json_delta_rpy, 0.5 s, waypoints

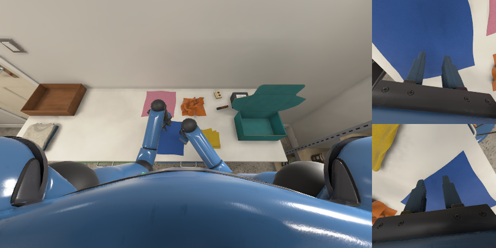R 364 -2 93, 4 5 -100, -83 55 -1, 34. L 455 129 94, -5 -5 -100, 83 -55 -1, 34. Base. Head 0 63. Camera 94 0 846, 46 0 -89, 0 -100 0

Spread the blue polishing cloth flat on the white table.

{"right": {"position": {"x": 54.4, "y": 33.4, "z": -28.5}, "rotation": {"roll": -2.8, "pitch": 2.6, "yaw": 33.2}}, "left": {"position": {"x": -35.9, "y": 116.3, "z": -29.1}, "rotation": {"roll": 3.2, "pitch": -2.6, "yaw": 33.1}}, "base": {"forward": 0.0, "left": -0.1, "turn_left": 0.0}}
